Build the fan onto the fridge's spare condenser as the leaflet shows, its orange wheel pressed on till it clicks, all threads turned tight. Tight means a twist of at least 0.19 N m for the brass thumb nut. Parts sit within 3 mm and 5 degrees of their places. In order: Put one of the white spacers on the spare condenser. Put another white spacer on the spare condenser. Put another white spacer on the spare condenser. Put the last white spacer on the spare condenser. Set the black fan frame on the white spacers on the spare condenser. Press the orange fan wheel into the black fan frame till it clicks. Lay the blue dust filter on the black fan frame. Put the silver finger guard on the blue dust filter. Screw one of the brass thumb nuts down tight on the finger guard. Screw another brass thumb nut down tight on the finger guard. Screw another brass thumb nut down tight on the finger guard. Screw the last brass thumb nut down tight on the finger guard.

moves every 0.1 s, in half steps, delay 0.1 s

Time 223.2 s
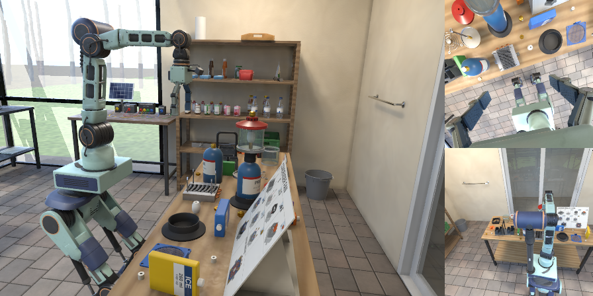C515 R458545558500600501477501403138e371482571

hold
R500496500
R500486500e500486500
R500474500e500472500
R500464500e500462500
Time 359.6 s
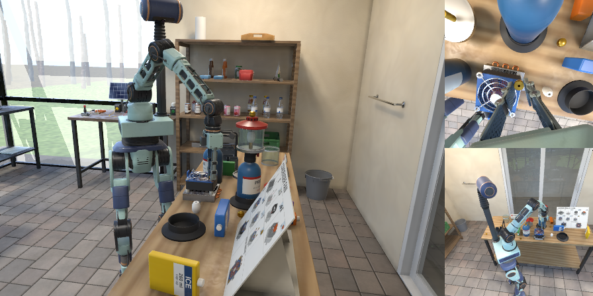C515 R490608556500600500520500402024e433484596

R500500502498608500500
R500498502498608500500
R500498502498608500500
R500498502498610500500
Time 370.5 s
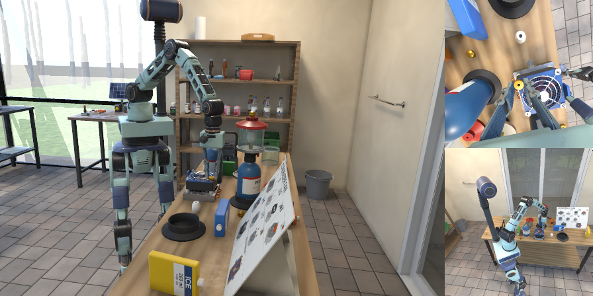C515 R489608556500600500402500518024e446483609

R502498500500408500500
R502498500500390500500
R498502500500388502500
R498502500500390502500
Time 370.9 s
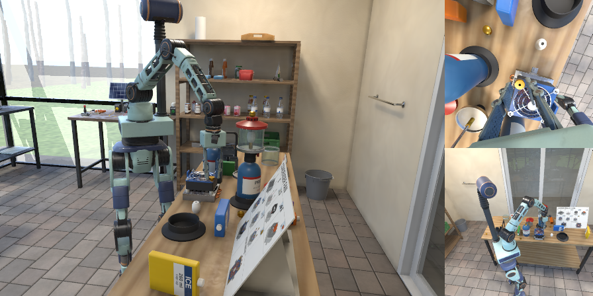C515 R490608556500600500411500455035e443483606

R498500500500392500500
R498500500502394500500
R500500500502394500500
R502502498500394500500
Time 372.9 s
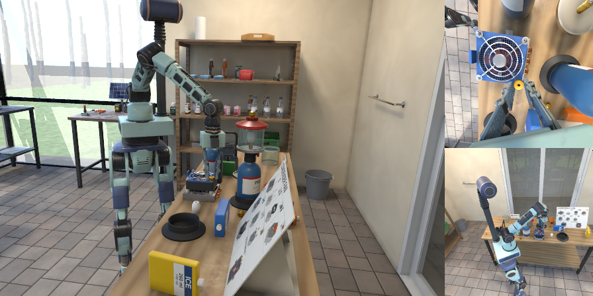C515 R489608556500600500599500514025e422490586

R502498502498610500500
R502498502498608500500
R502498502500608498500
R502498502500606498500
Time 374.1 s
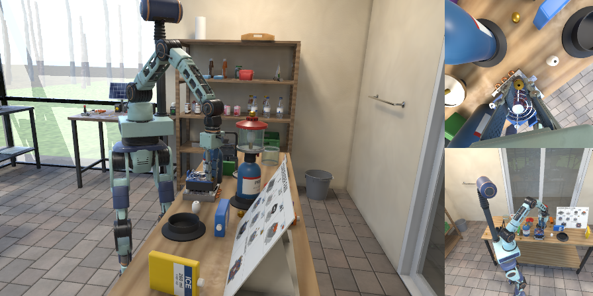C515 R489609556500600500432500426024e439483601

R502498500498610500500
R502498500498608500500
R502498500498602500500
R502498500498562500500
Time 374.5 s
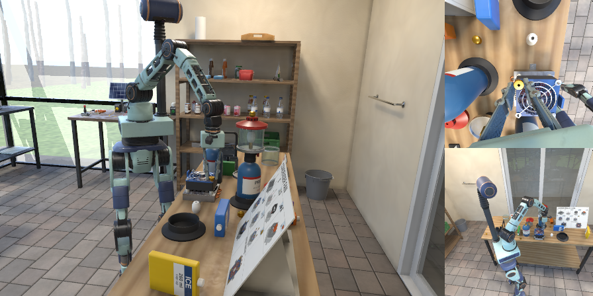C515 R489609556500600500400500499024e444483607

R502498500500520500500
hold
hold
R502498500500454500511
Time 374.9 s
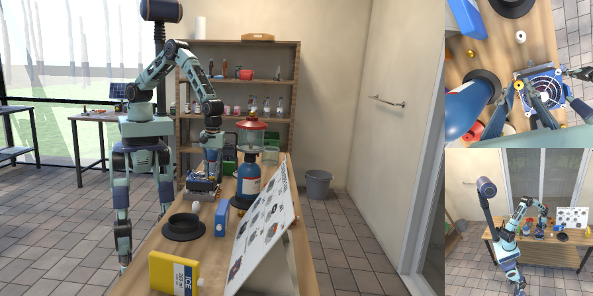C515 R489609556500600500402500517024e446483609

R502498500500408500500
R500498500500390500500
R498500500500390502500
R498500500500390502500
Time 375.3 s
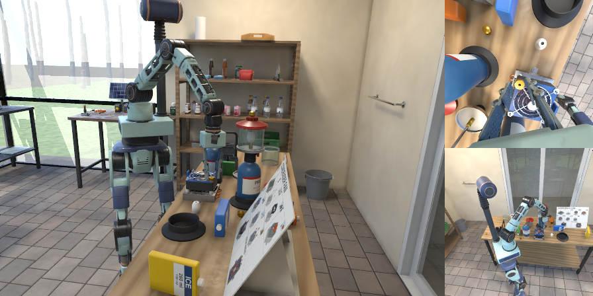C515 R490608556500600500411500455036e443483605

R500502500500392500500
R498502500500394500500
R498500500500394500500
R500500500502394500500
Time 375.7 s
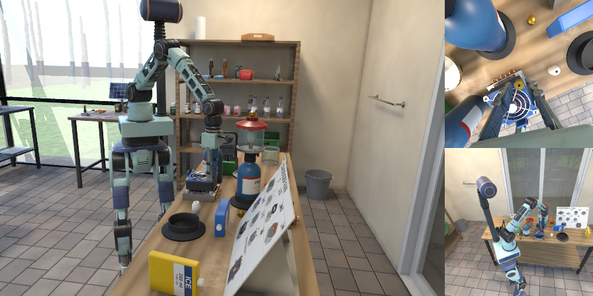C515 R490608556500600499472499404036e437483600

R500500500502392502500
R500500498500394500500
R500500500500392500500
R500502500500394500500
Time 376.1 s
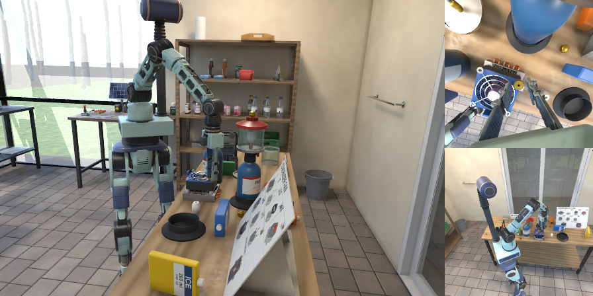C515 R490608556500600500551500414036e431485594

R502500500500392500500
R500500500500392500500
R500500500500394500500
R500500500500392502500
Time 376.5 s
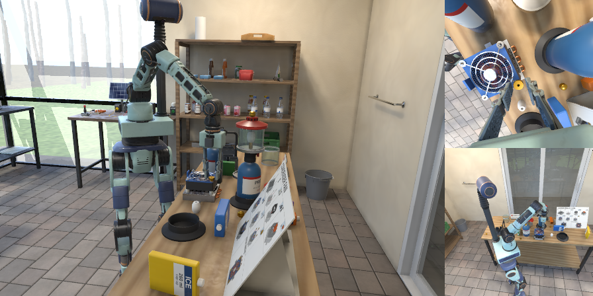C515 R490608556500600500598500478036e426487589

R500500500500392502500
R500502500502392500500
R500500500502406500478
R498500500500482500500
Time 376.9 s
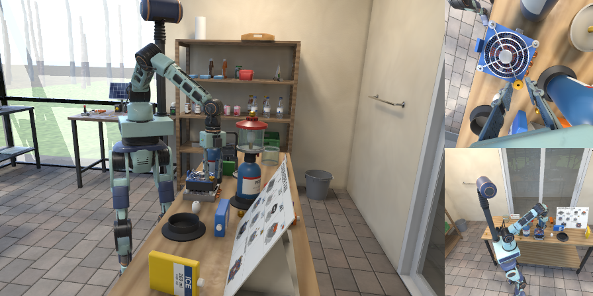C515 R490608556500600500584500555035e421491585

R500500502500562500500
R502500502500602500500
R502500502500610500500
R502500502498608500500
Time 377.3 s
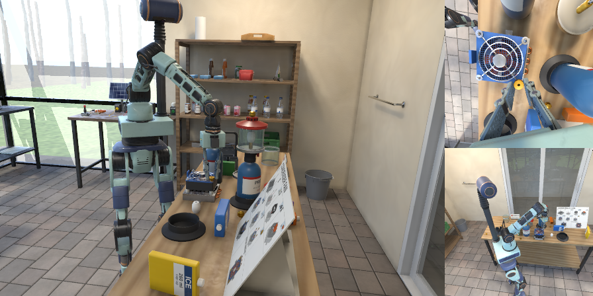C515 R489608556500600501599500513025e422490586

R502500502498606500500
R502500502500608500500
R502500502500608498500
R502500502498608498500
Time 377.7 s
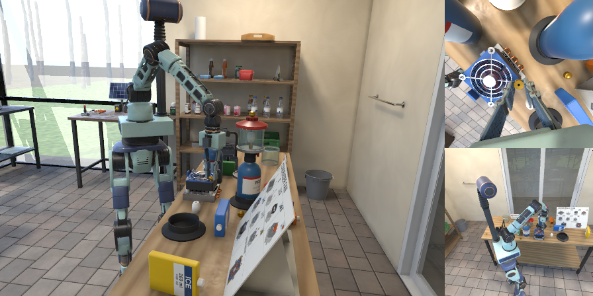C515 R489608556500600500578500437025e428487591

R502500502498608500500
R502500502498606500500
R502500502498608498500
R502500500498606500500
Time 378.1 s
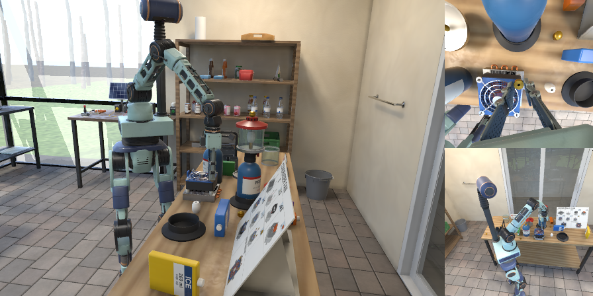C515 R489609556500600500508500400025e433484596

R502500500498610500500
R502500500498606500500
R502500500498608500500
R502500500498608500500
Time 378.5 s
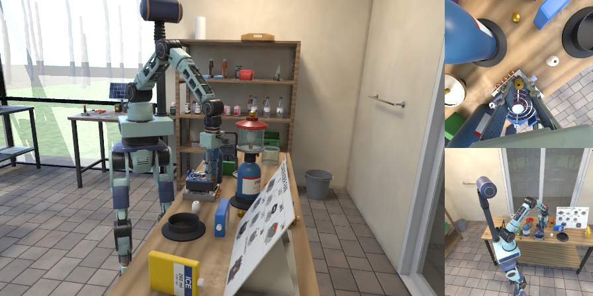C515 R489609556500600500432500427025e439483601

R502500500498606500500
R502500500498606500500
R502500500498602500500
R502498500498562500500
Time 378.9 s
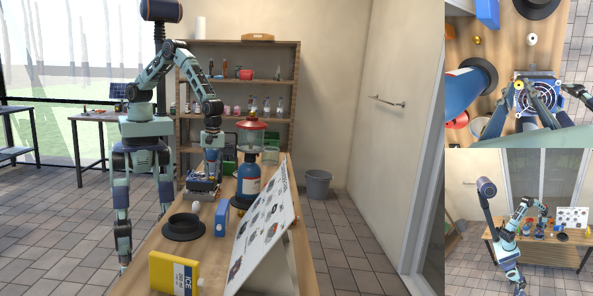C515 R489609556500600500400500498025e444483607

R502498500500524500500
hold
hold
R502498500500452500510
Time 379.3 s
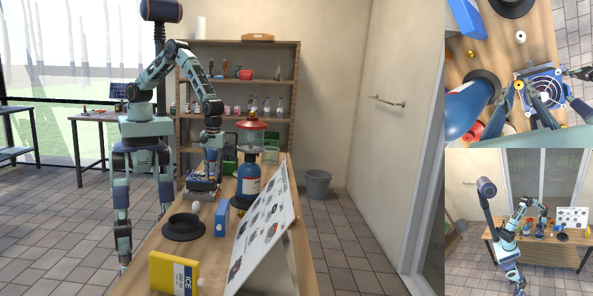C515 R489609556500600500402500518025e447483609

R502500500500408500500
R502500500500392500500
R498500498500390502500
R498500500500390502500
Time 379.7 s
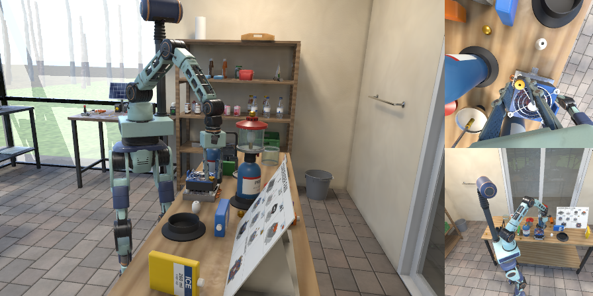C515 R490609556500600499411500455035e443483606

R498500500502392500500
R498500500502394500500
R500500498500392500500
R502500500500392500500
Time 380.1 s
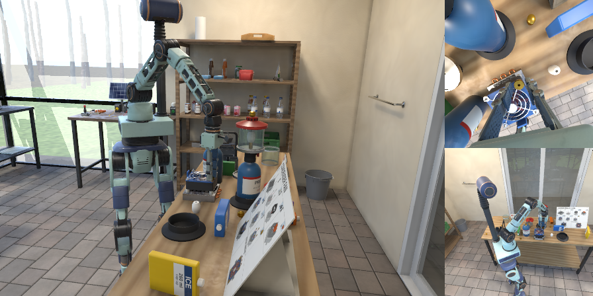C515 R490608556500600500472500404035e437483600

R500500500500394500500
R500500500500394500500
R500502502500392502500
R500502500500390502500
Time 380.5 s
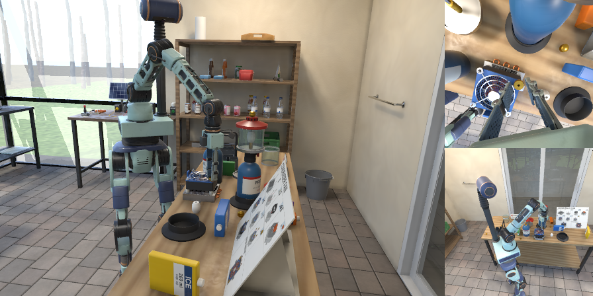C515 R490608556500600500551500414035e431485595

R500500500500394500500
R500500500502394500500
R500500500502394500500
R500500500500394500500
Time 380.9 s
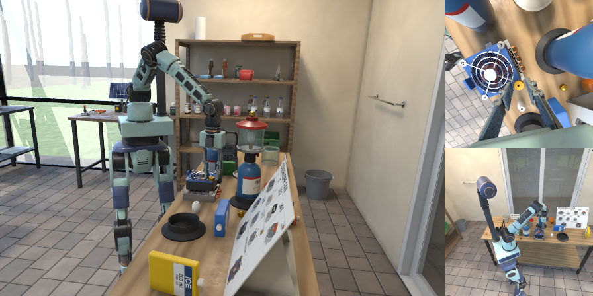C515 R490609556500600500598500478035e426488589

R498500500500392500500
R500502500500392500500
R500502500500408500478
R500500500500482500500
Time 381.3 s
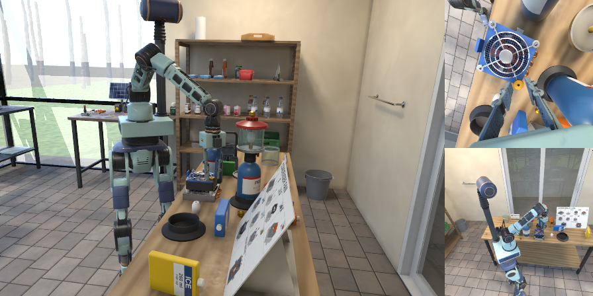C515 R490609556500600500583500555035e421491584

R500498500500564500500
R502500500500602500500e518486516
R500500500500608500500
R500500500500606500500
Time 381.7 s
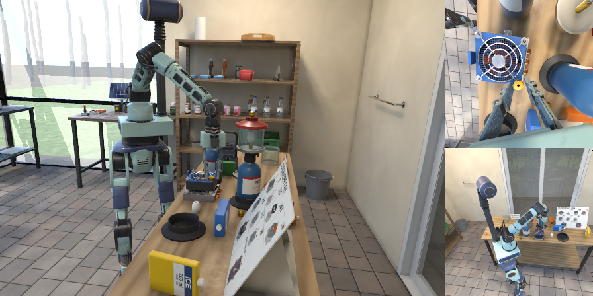C515 R490609556500600500599500513029e422490586

R502500502500606500500
R502498502498608500500
R502498502498608500500
R502498502500608500500
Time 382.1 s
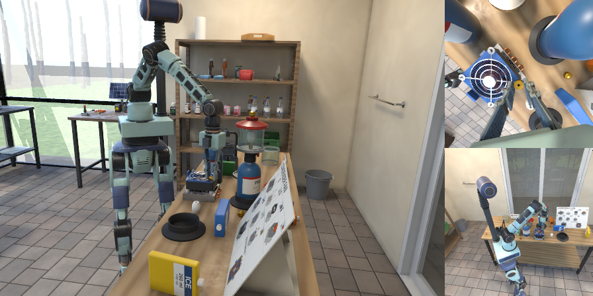C515 R489609556500600500578500437024e427487590

R502498500500608498500
R502498500498608498500
R502498500498608500500
R502498500498606500500
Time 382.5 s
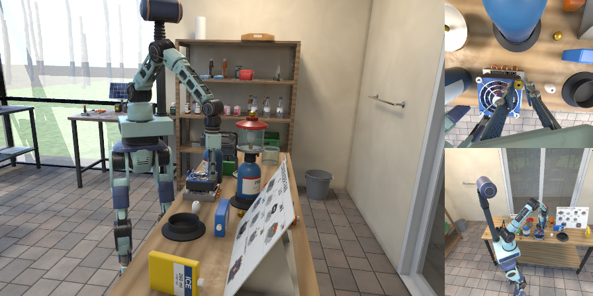C515 R489609556500600500507500400024e433484596

R502498500498606500500
R502498500498608500500
R502498500498608500500
R502498500498608500500
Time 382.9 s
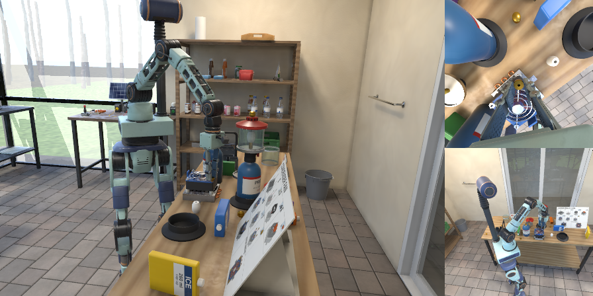C515 R489609556500600500432500427024e438483601

R502498500498606500500
R502498500498606500500
R502498500498602500500
R502498500500562500500
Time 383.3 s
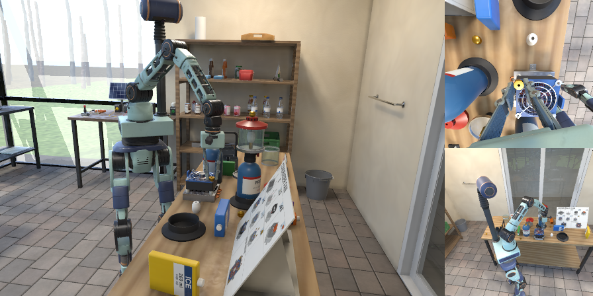C515 R489609556500600500400500498024e444483606

R502498500500520500500
hold
R502498500500500500500
hold
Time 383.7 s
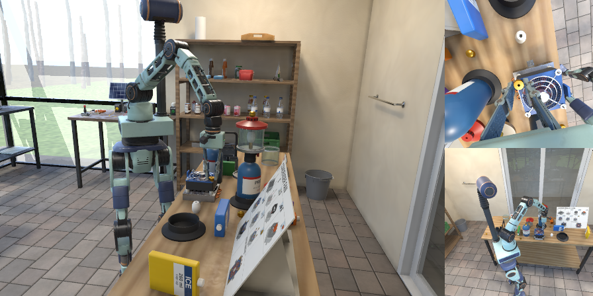C515 R489609556500600500401500517024e446483608

R502498500500492500511
R502498500500454500500
R500498500500412500500
R496502500500394500500
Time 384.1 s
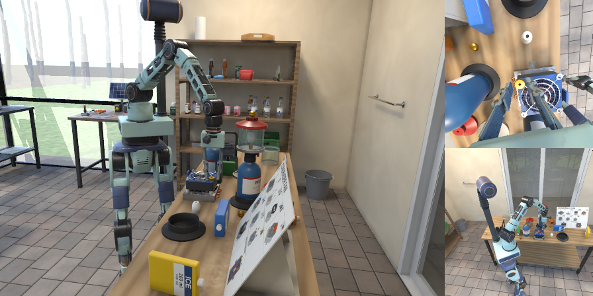C515 R490609556500600500400500494035e445483608

R498502500500392500500
R500500500500394502500
R500500500500394502500
R498502500502394500500
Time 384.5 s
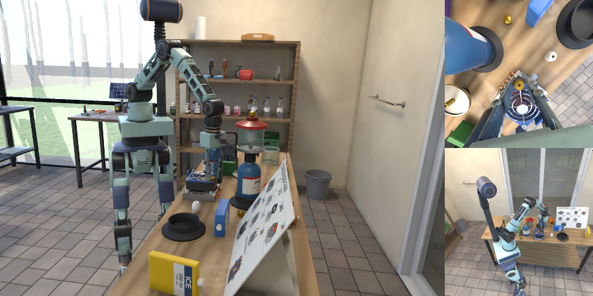C515 R490609556500600499436499423035e440483602

R498502500502392500500
R500500500500394500500
R502498500500394500500
R500500500500394500500
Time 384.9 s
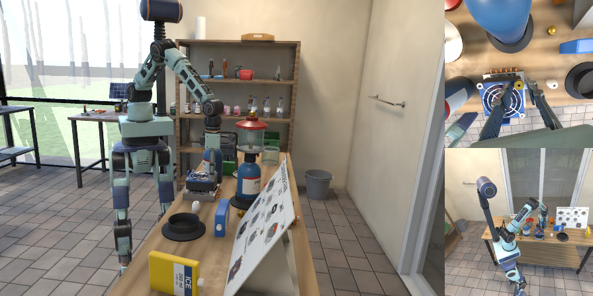C515 R490609556500600500512500401035e434484597

R498502500500394500500
R500502500500394502500
R502500500500392500500
R500500500502394500500
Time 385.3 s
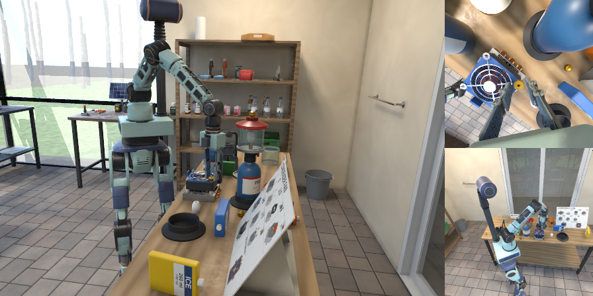C515 R490609556500600500581500441035e428486591

R498500500502394500500
R500500500500392500500
R500500500500408500478
R500500500500482500500
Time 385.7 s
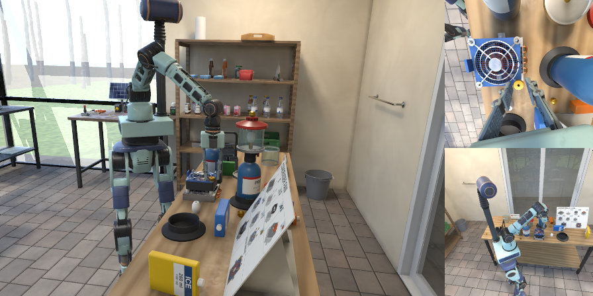C515 R490609556500600500599500516035e423490586

R500500500500564500500
R502500502500602500500
R502500502500608500500
R502500502498606500500
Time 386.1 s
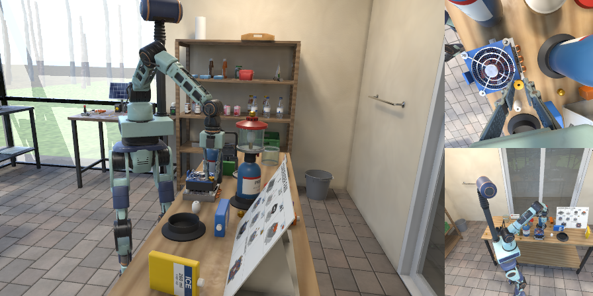C515 R489609556500600500596500471025e425489588

R502500502498606500500
R502500502500608500500
R502500502500608498500
R502500502498608498500
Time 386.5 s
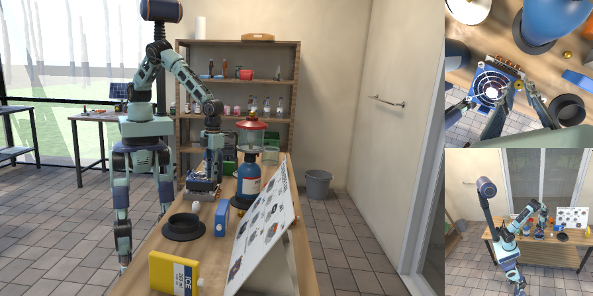C515 R489609556500600500545500411025e430486593

R502500502498606500500
R502500500498608500500
R502500500498608500500
R502500500498608500500
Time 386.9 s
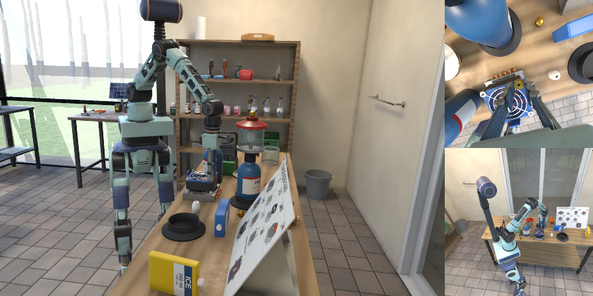C515 R489609556500600500467500406025e436484598

R502500500498608500500
R502500500498608500500
R502500500498608500500
R502500500498608500500
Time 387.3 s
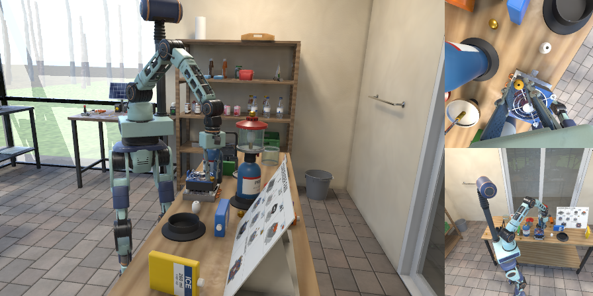C515 R489609556500600500409500459025e441483604

R502500500498600500500
R500500500500482500500
hold
hold
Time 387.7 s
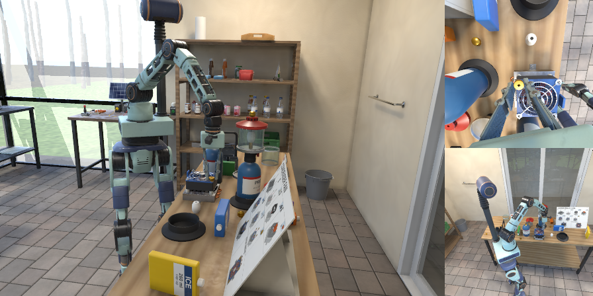C515 R489609556500600500401500483024e444483607

hold
hold
R500500502502518500500
R500500502502536500500
